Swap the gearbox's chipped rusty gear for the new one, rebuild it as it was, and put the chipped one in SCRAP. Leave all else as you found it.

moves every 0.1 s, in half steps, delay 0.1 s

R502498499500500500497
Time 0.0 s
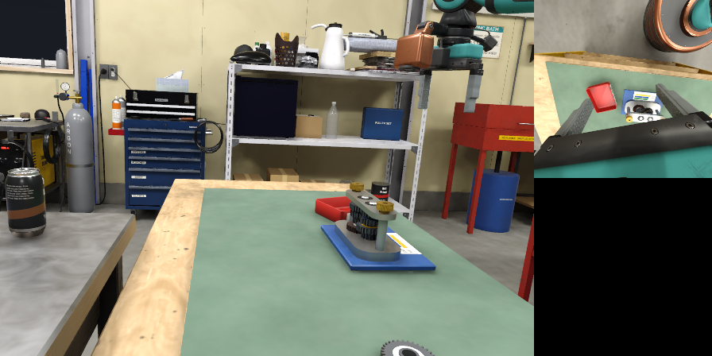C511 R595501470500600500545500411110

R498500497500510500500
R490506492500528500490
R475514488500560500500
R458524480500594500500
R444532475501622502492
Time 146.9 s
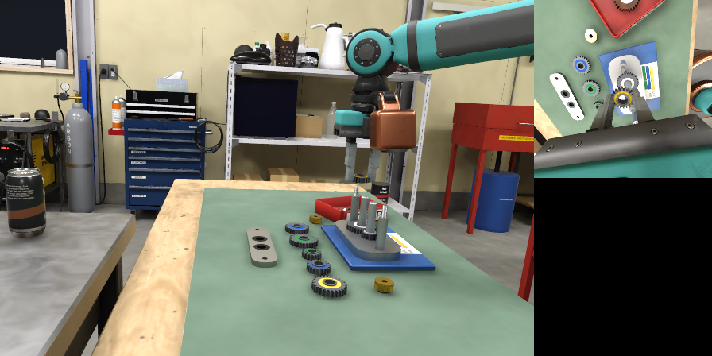C511 R548537441500600500599500512032

R510520490
hold
hold
hold
R504506499
R504516499
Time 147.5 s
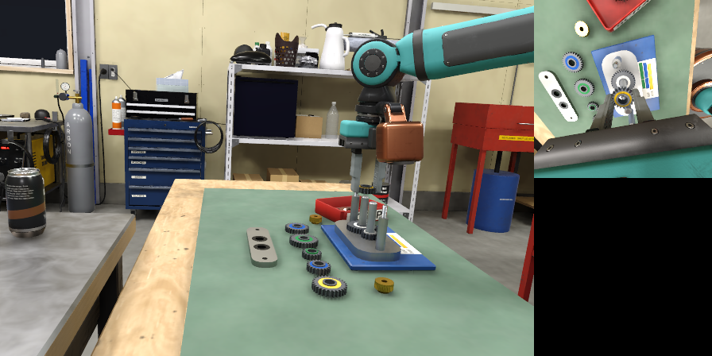C511 R550541439500600499599500512032

R504532499
R502546499
R502562499
R502570499
R503564498
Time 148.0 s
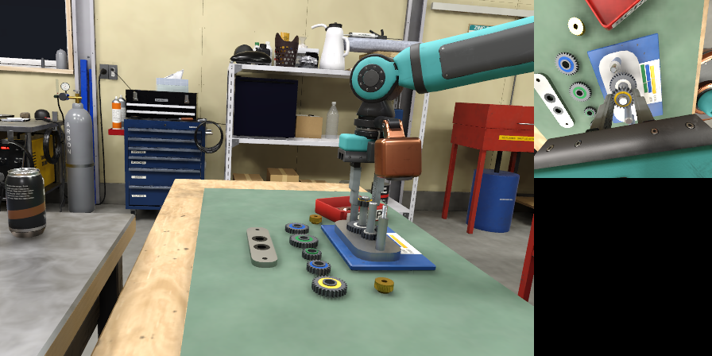C511 R550549439500600500599500512032

R502548499
hold
R502512499
hold
hold
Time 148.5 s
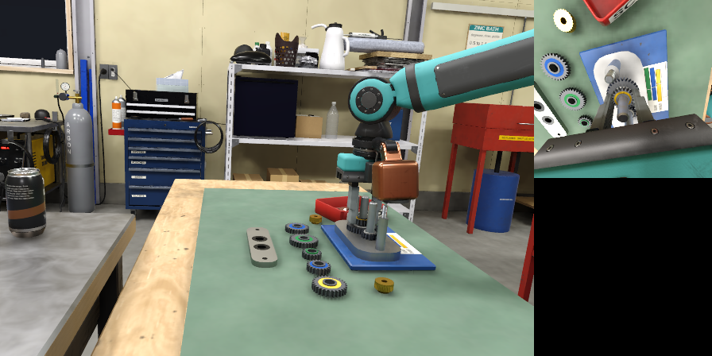C511 R550557439500600500599500512032

hold
R503498501500500500512
hold
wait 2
R503488498
R503474498
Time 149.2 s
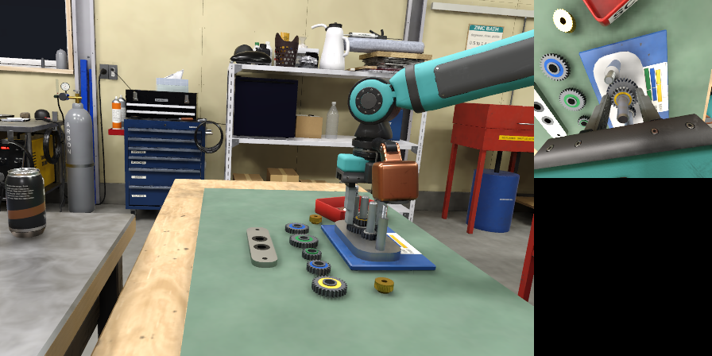C511 R550557439500600500599500512044

R502444499
R502410499
R497394488501500502503
R489402466
R475428435500500500503
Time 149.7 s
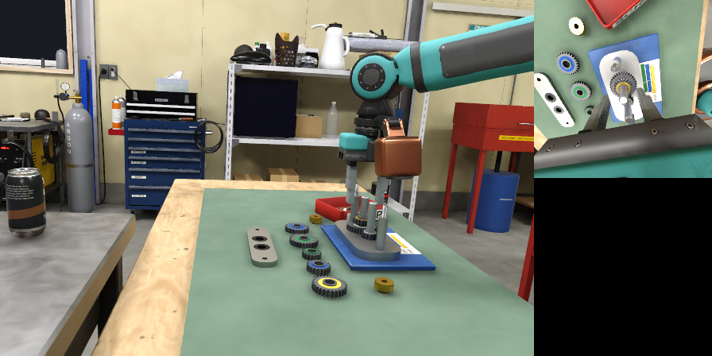C511 R550545438500600500599500512047

R460458402
R449480378500500500504
R444490364
R442494358500500500504
R441498356
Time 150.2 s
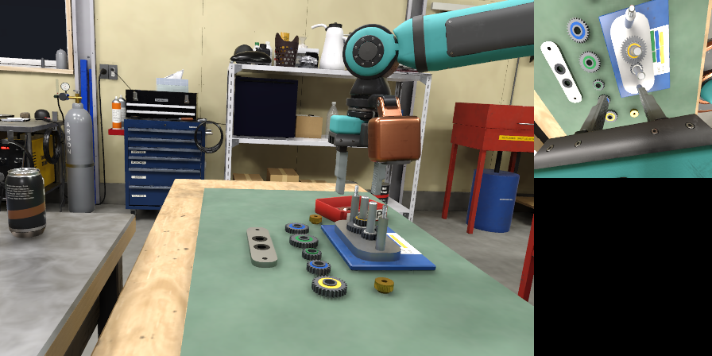C511 R541538420500600500599500512058

R442512358498500501503
R444532364
R452562380
R462590405
R475600435
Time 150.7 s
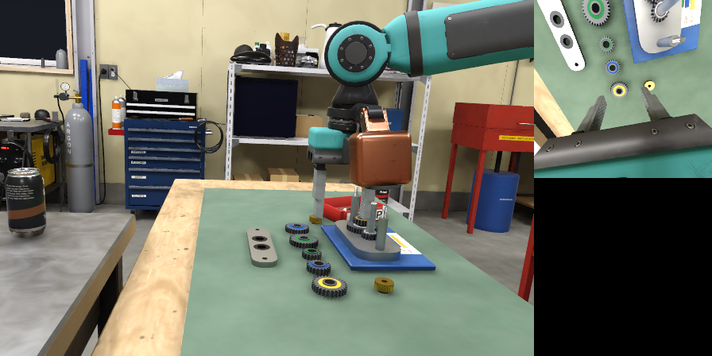C511 R530543395500600500599500512061

R487590463
R496566483
hold
hold
hold
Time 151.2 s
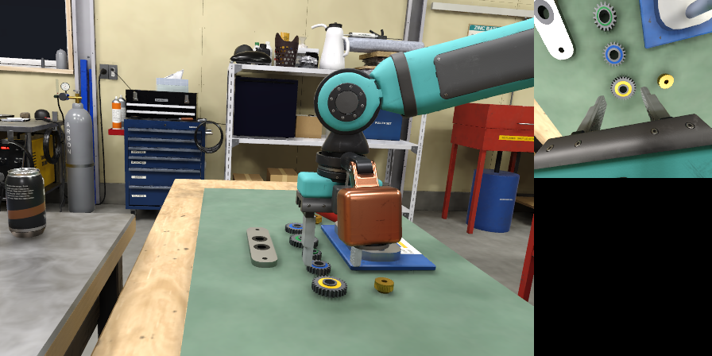C511 R528557389500600500599500512061

hold
R502498499
hold
R502508499
R502526499
R504542499
R503552501
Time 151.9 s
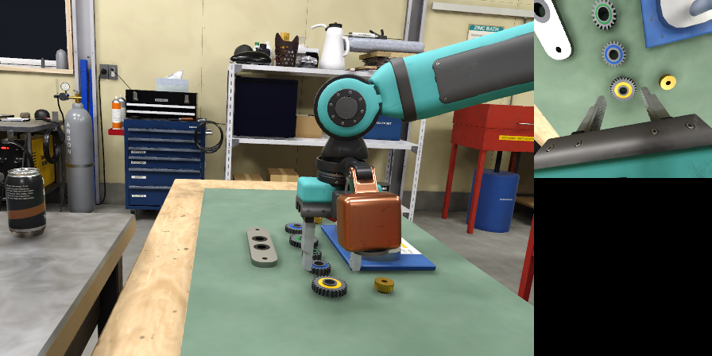C511 R528560388500600500599500512061

R504546499
R502532499
hold
hold
hold
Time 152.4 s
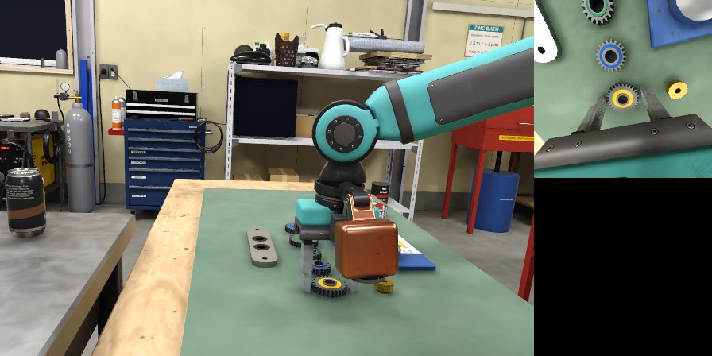C511 R528567388500600500599500512061

R502498499500500500460
R502496499500500500460
R503496501500500500460
R503496501500500500490
R503496501500500500490
R502496499500500500490
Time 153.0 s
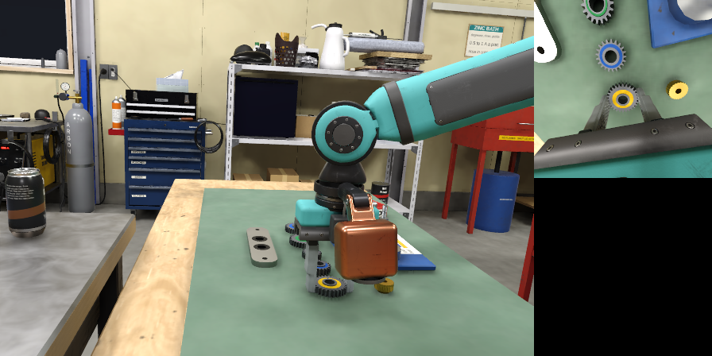C511 R528567388500600500599500512046

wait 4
R503480501
R503458501
R503422501
R506394501
R508374509
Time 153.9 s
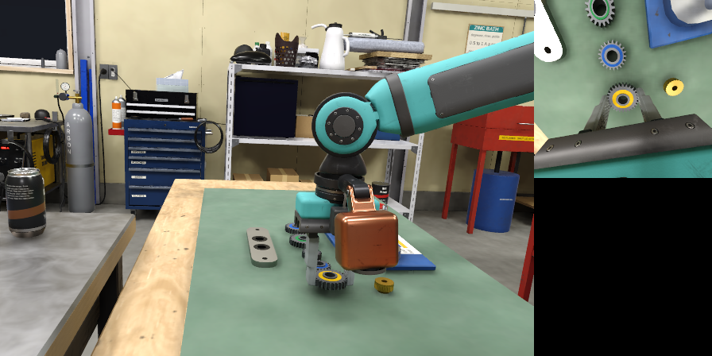C511 R528563388500600500599500512046

R515366522
R530374547
R545392573
R561422601
R572450620
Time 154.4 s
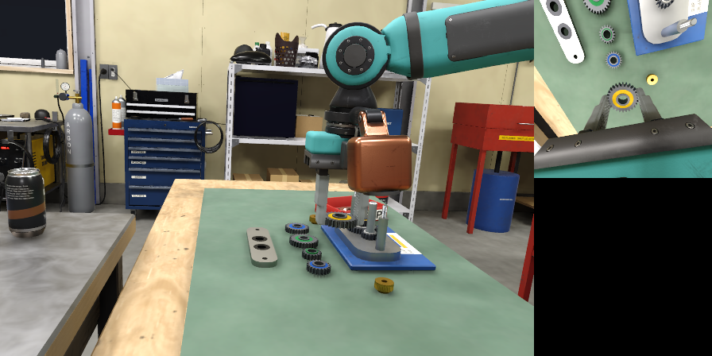C511 R531541394500600499599500512046

R581474634
R583490637
R579502630
R571512616
R553528585
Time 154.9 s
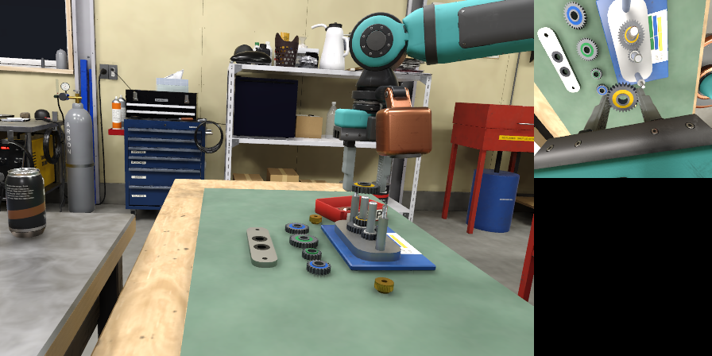C511 R545535417500600499599500512046

R534538554
R517532525
R508520509
hold
hold
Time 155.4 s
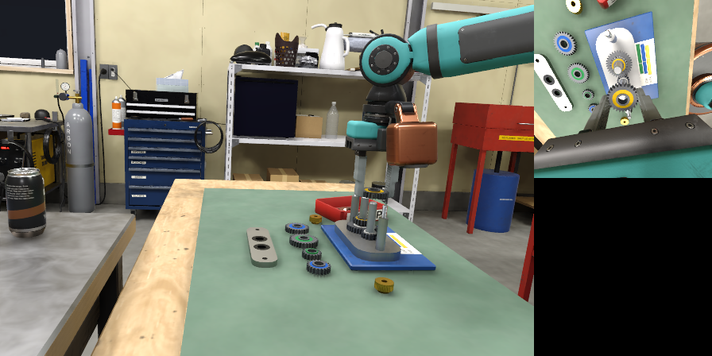C511 R551541428500600499599500512046

hold
hold
R502504499
R502514499
R503532498
R503546498
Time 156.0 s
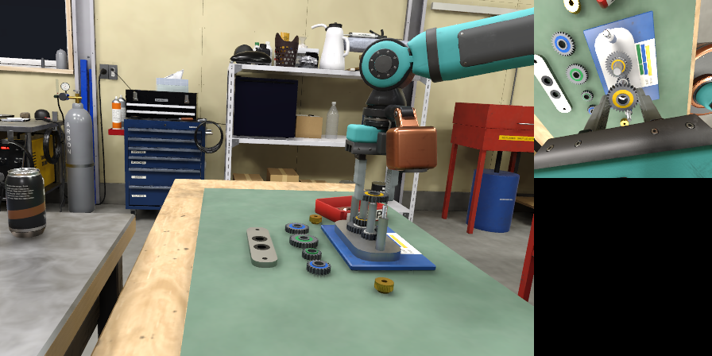C511 R551542429500600500599500512046

R503562498
R502570499
R503562501
R503548501
R503528501
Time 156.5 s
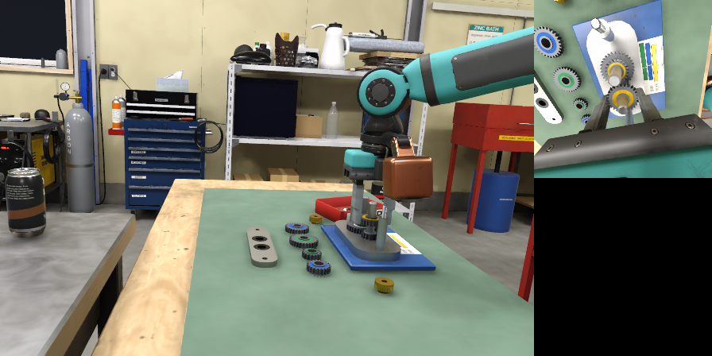C511 R551554428500600500599500512046

hold
hold
hold
R503498498500500500512
hold
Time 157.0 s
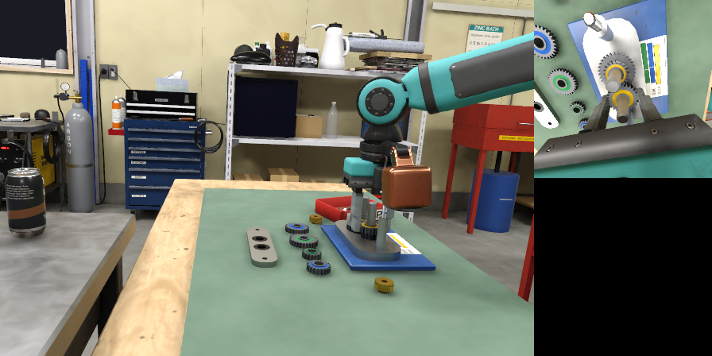C511 R551557429500600500599500512048

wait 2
R502494499
R502480499
R502460499
R502422499
R498396497500500500497
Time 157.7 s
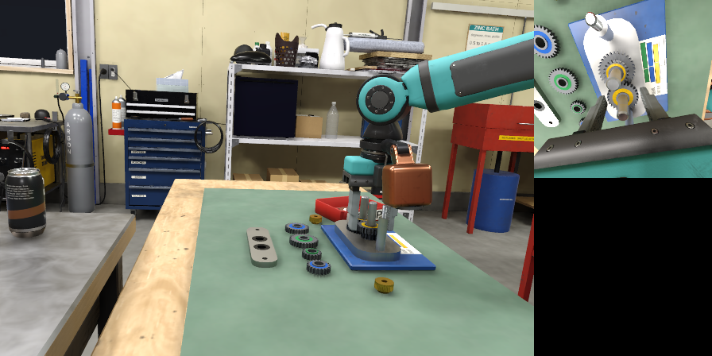C511 R551555428500600500599500512058

R479394480
R458414459
R430448432
R409478412500500500496
R397508401
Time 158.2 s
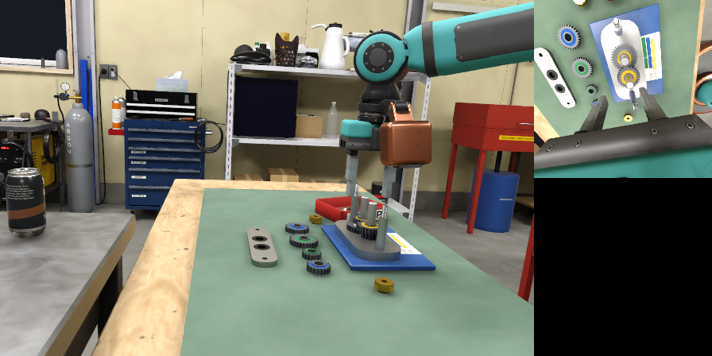C511 R546539424500600500599500512055

R397538401
R414572416
R435598436
R460598459
R480584477
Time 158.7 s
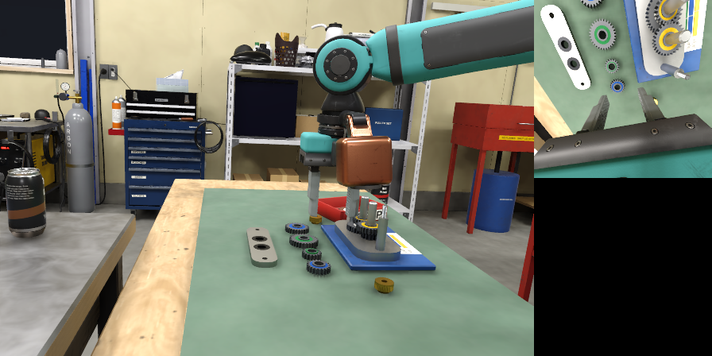C511 R528547408501600500599499512051

R493552490
R499526496
hold
hold
hold
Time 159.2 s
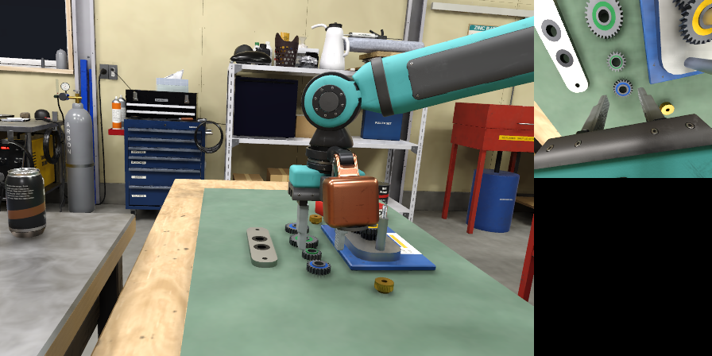C511 R526558405500600500599500512051

hold
R503516501
R503534501
R503550501
R502552499
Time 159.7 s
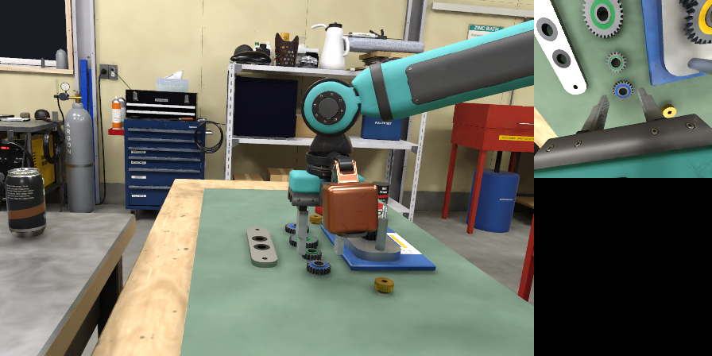C511 R526561405500600500599500512051

R503540498
hold
hold
hold
hold
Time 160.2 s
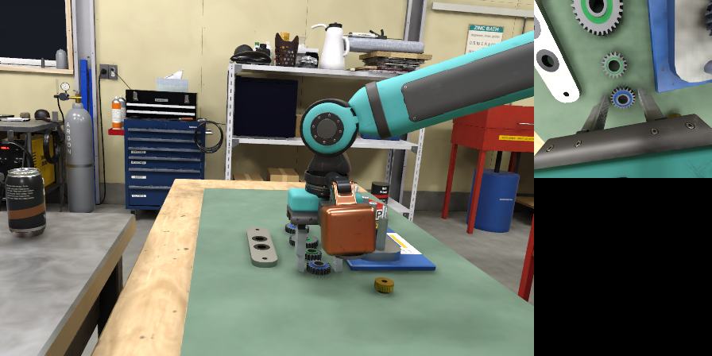C511 R526567405500600500599500512051

R503498501500500500460
R503498501500500500460
R503498501500500500460
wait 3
R502480499
R502458499
R502422499
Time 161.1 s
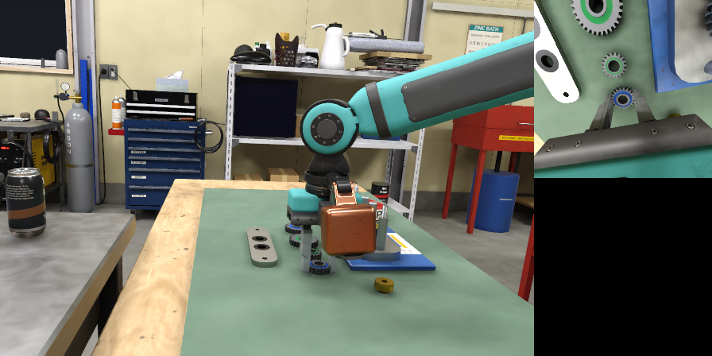C511 R526567405500600500599500512034

R503392501
R510372508
R522366519
R546376539
R568392560
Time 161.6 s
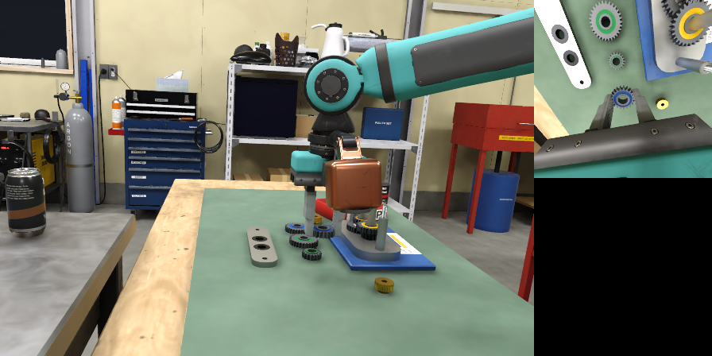C511 R526549406500600500599500512034

R591422581
R605452593
R610482597
R601504591
R577524566
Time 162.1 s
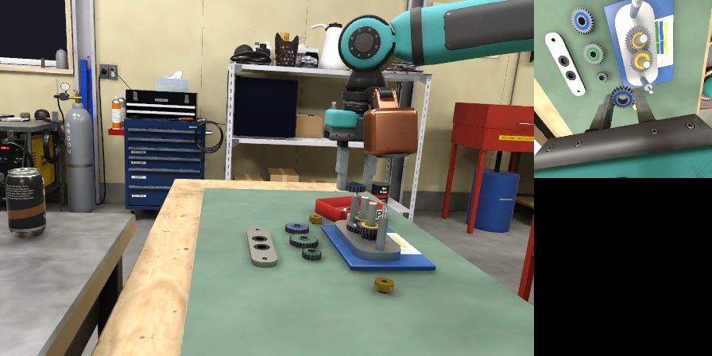C511 R540536418500600499599500512034

R548536542
R525534519
hold
hold
hold
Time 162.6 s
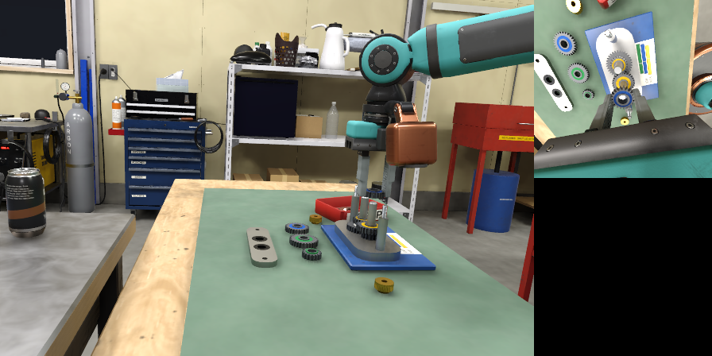C511 R551541428500600499599500512034

hold
R502506499
R502520499
R502542499
R503560498
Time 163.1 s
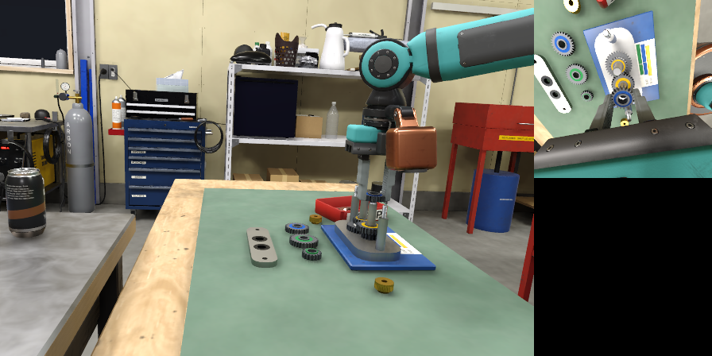C511 R551542429500600500599500512034

R502562499
R503554498
R503532501
hold
R503504501
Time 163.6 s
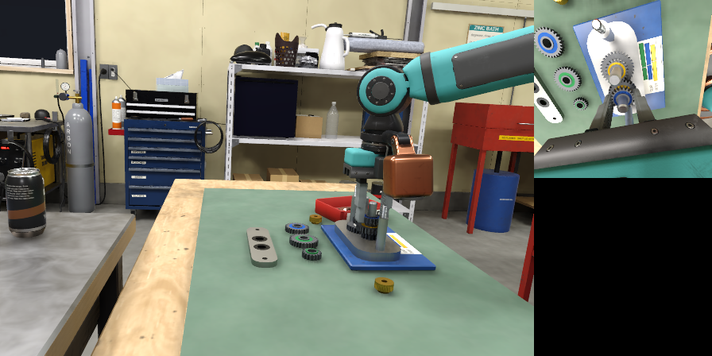C511 R551553428500600500599500512034

hold
hold
hold
R502498499500500500512
hold
hold
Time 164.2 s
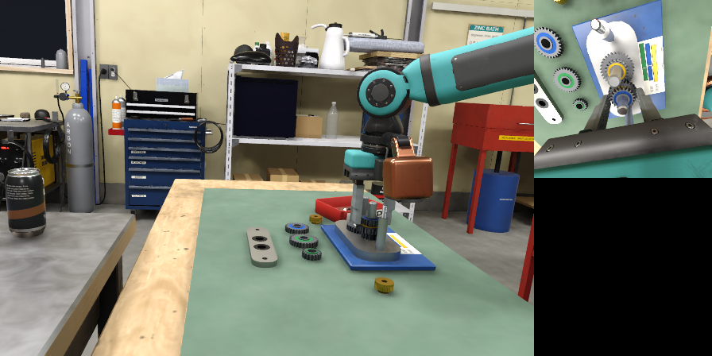C511 R551553429500600500599500512046

hold
R503494498
R503480498
R502460499
R498428504
R490406510501500502504
R463414530
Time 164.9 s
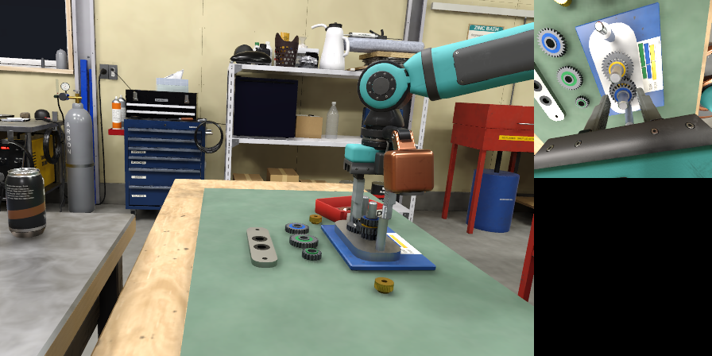C511 R551549428500600500599500512046

R433436550500500500505
R402468573
R385490587500500500503
R379514592
R382538590
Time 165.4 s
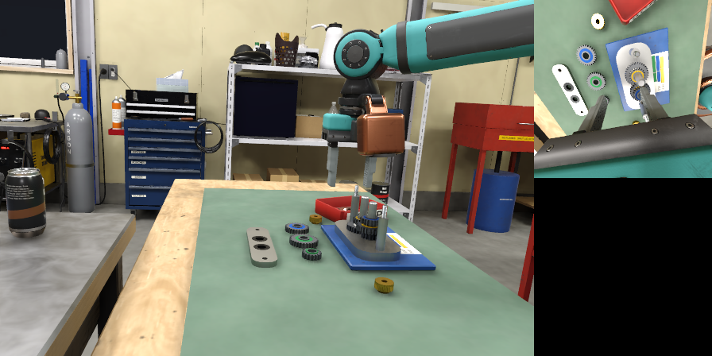C511 R539538438500600499599500512058

R401572575
R426598558
R454600536
R477584520501500502503
R491554508
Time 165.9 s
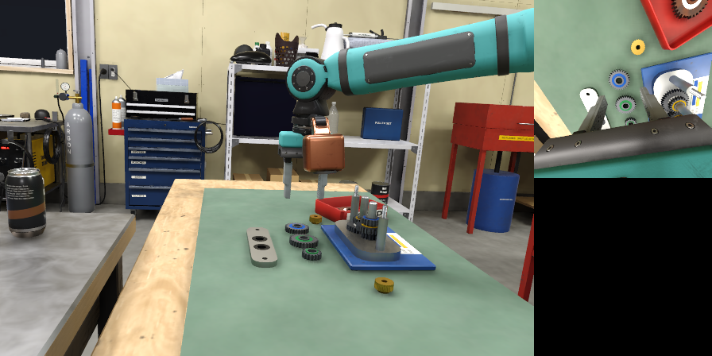C511 R521551451500600499599500512058

hold
hold
hold
hold
hold
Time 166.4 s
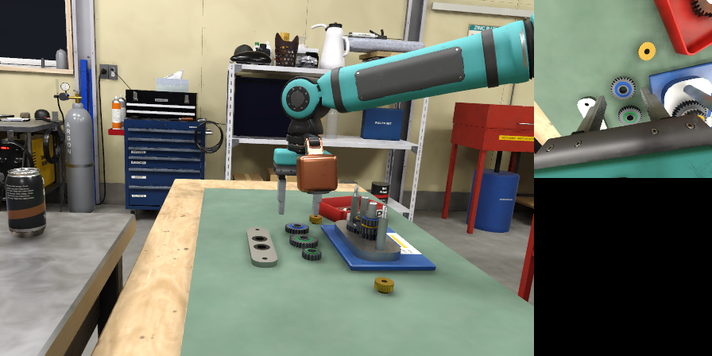C511 R519558453500600500599500512061

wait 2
R503516498
R503534498
R503550498
R503552501
R503538501
R503522501
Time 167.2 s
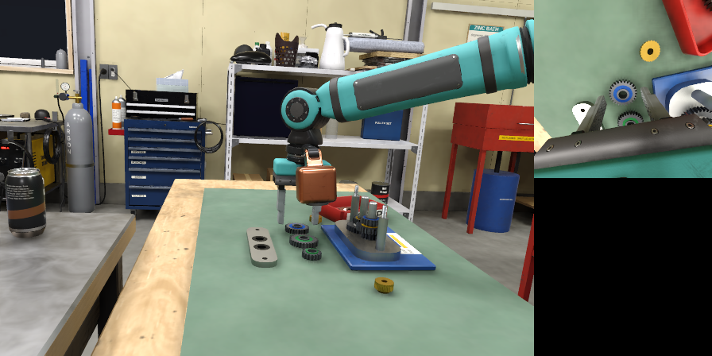C511 R520564452500600500599500512061

hold
hold
R502498499
R502498499500500500460
R502498499500500500460
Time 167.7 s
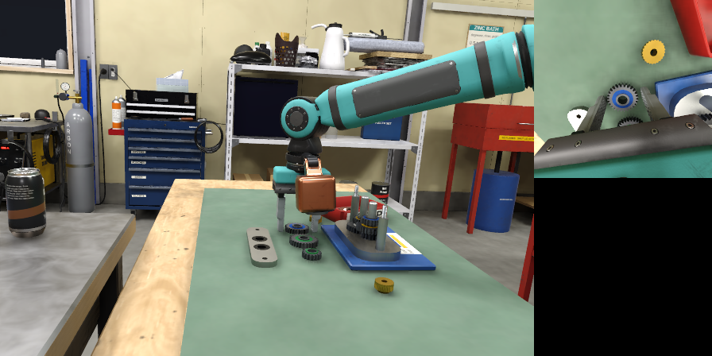C511 R520567453500600500599500512061

R502496499500500500460
R502496499500500500490
R502496499500500500490
R502496499500500500490
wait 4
R503480501
R503460501
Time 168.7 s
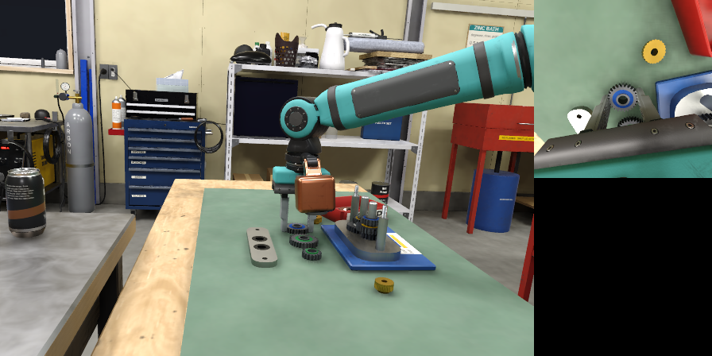C511 R519567452500600500599500512044

R503424501
R506394498
R513374494
R525366488
R550374478
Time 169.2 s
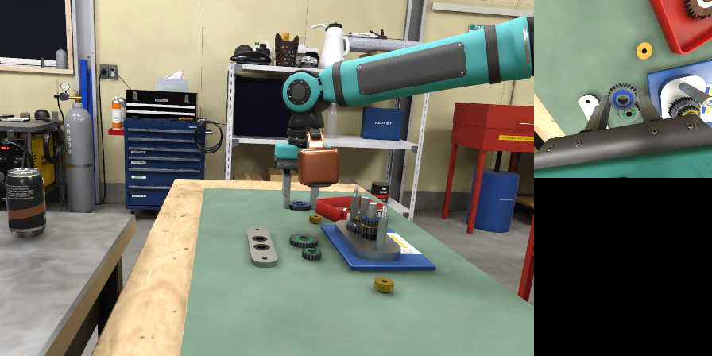C511 R520552452500600500599500512044

R577390467
R607420454
R627448445
R630478443
R621502447
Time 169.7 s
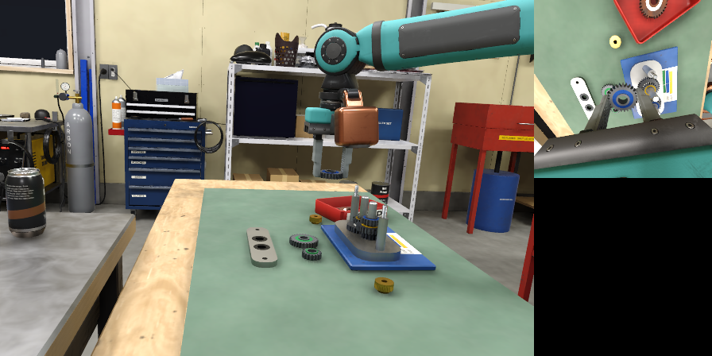C511 R533536446500600500599500512044

R591524460
R558536475
R528532488
hold
hold
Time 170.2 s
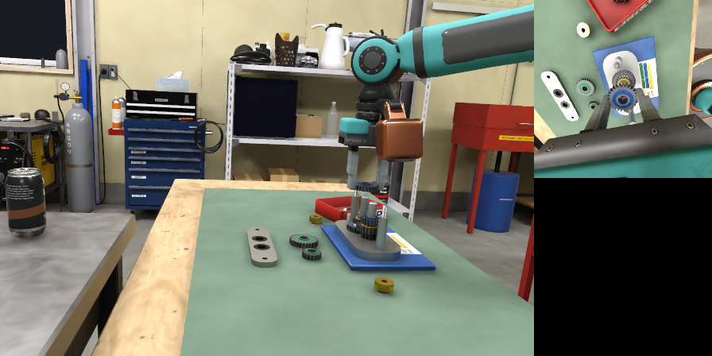C511 R550540439500600500599500512044

hold
R503498498
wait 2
R502506499
R503520501
R503542501
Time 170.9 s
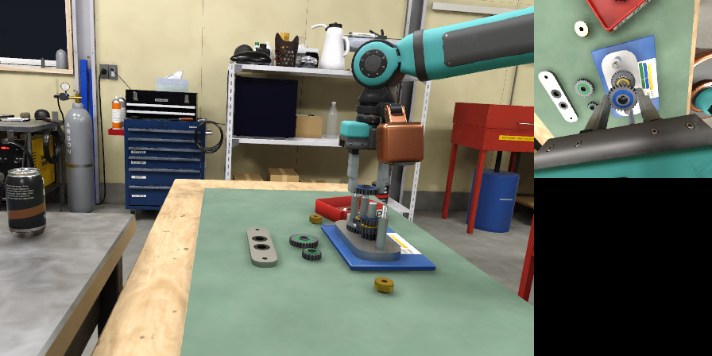C511 R550541439500600500599500512044

R504560499
R503562498
R503552498
R503532498
hold
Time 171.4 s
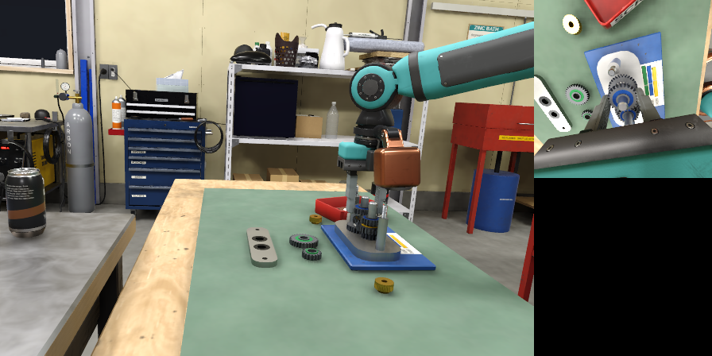C511 R550552439500600500599500512044

hold
hold
hold
R502498499500500500512
hold
hold
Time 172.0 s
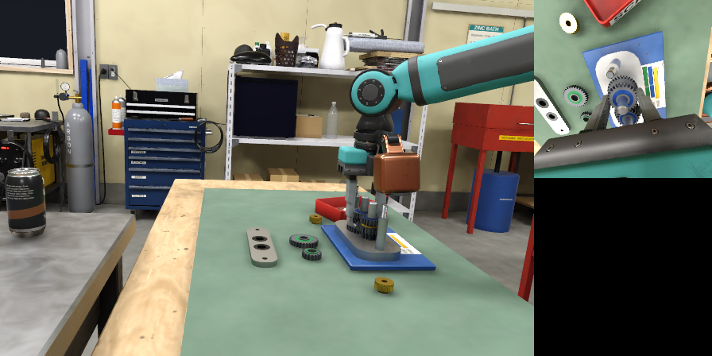C511 R550553439500600500599500512055

hold
R503488501
R503474501
R502448499
R499420496
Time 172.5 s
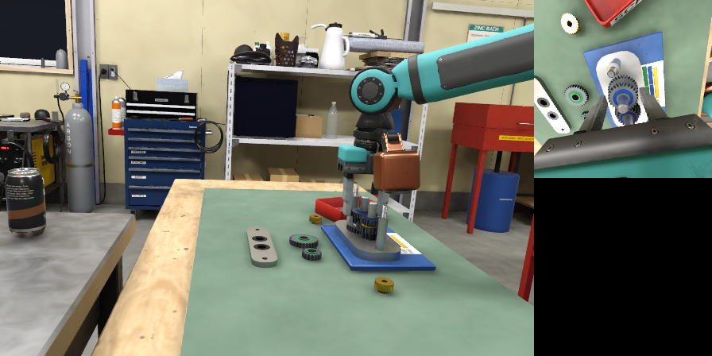C511 R550553439500600500599500512056

R485410486500500500496
R463420467
R434448446500500500496
R412476427
R399504416500500500497
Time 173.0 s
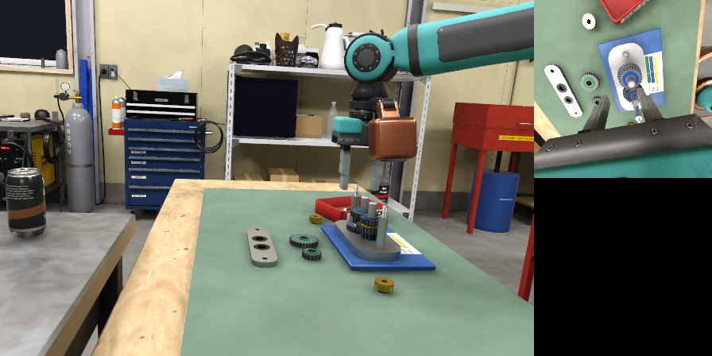C511 R544539434500600500599500512048

R397530413
R410562424
R428588440
R453598459
R474586476
